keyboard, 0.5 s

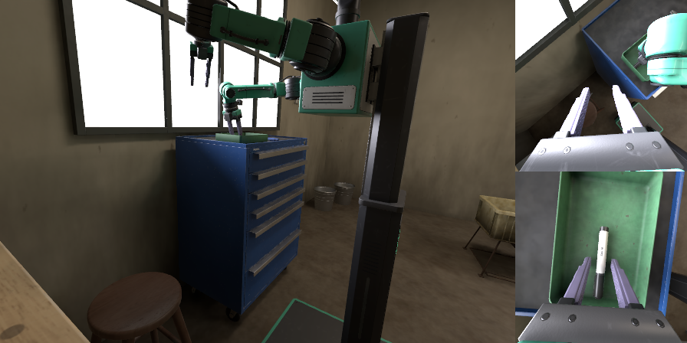R -97 89 1183, 18 94 29, 84 0 -54, 38. L -232 -132 981, -17 88 44, 94 0 35, 44. Camera 1071, 1 21 98, 100 -4 0

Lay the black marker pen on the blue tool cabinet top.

R> x23
